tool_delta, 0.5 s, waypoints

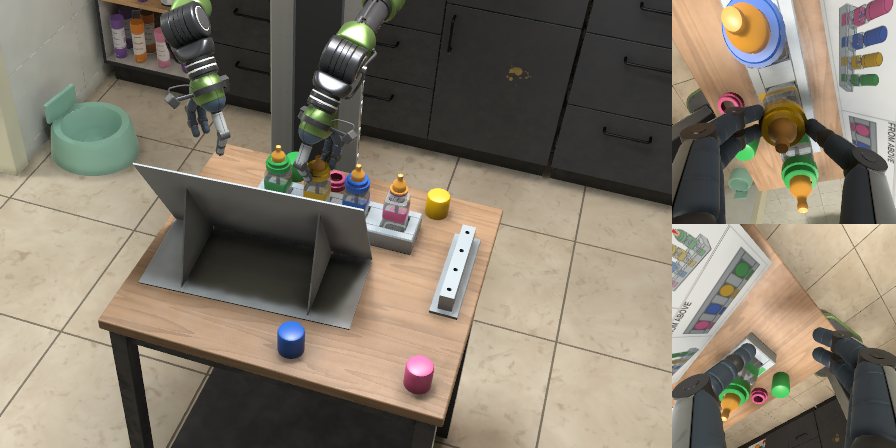R -205 1137 1485, 0 100 0, -58 1 82, 60, tips 0 -39 145, 12 38 147, -12 38 147. L 14 1168 1438, 2 100 2, -63 3 -78, 41, tips 0 29 145, 12 -28 146, -12 -29 146. Base. Camera 1299, 3 68 74, 100 -4 0

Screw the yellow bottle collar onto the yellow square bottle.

R501500500500500500501t500499500i500500500m500500500 L500498503500502581485t500478494i500519495m500520494 B500500500
